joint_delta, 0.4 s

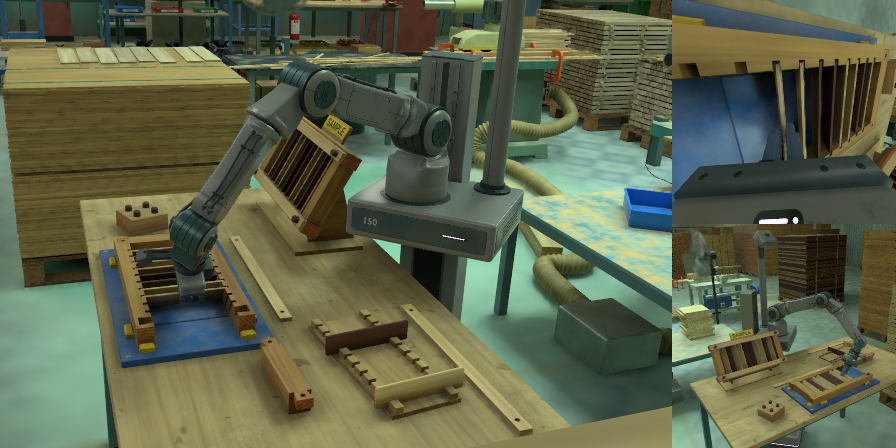R joints 20 65 -4 74 -33 61 45, 543 -320 50, -41 -40 -82, -59 -58 57, 6. Torso joints 614. Base. Camera 1730 534 754, -86 -38 -35, -42 91 4

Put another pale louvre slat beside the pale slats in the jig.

R500500500499500500500520 B500500500
